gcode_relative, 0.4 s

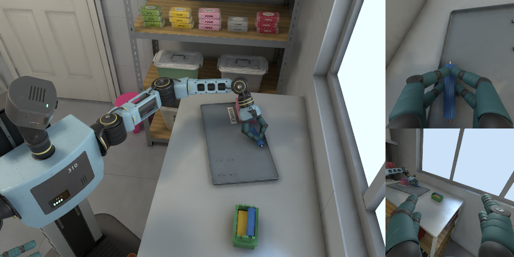R 413 -227 325, 51 86 -7, 84 -49 22, 112, tips 19 -66 131, 19 66 131, -19 66 131, -19 -66 131. L 439 658 35, 59 -17 -79, -56 -79 -24, 0, tips 19 8 128, 19 -7 126, -19 -16 130, -19 17 130. Base. Camera 833 -207 987, -46 54 -70, 77 64 -1

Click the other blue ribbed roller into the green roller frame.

T2 G91 G1 X0.0 Y0.0 Z0.0 A0.0 B0.0 C0.0 S16.5
T2 M100 (thumb) 0.0 16.3 7.6
T2 M100 (index) 0.0 -23.9 11.8
T2 M100 (middle) 0.0 -24.1 12.3
T2 M100 (ring) 0.0 23.2 12.3
